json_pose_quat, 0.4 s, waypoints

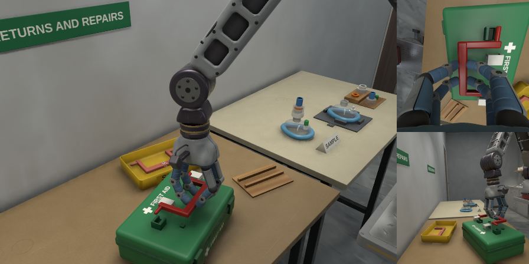R 649 335 134, -9 5 -99, 95 31 -7, 11, tips 18 -14 145, 18 14 145, -18 14 145, -18 -14 145. Camera 234 759 627, 61 -63 -49, -72 -70 0
{"arm": {"position": [0.649, 0.335, 0.134], "rotation": [0.051, -0.587, -0.808, 0.004], "gripper": 0.011, "thumb": [0.018, -0.014, 0.145], "index": [0.018, 0.014, 0.145], "middle": [-0.018, 0.014, 0.145], "ring": [-0.018, -0.014, 0.145]}}

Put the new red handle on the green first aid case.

{"arm": {"position": [0.648, 0.334, 0.111], "rotation": [0.052, -0.583, -0.811, 0.003], "gripper": 0.001, "thumb": [0.018, 0.011, 0.132], "index": [0.018, -0.022, 0.124], "middle": [-0.018, -0.021, 0.124], "ring": [-0.018, 0.021, 0.125]}}
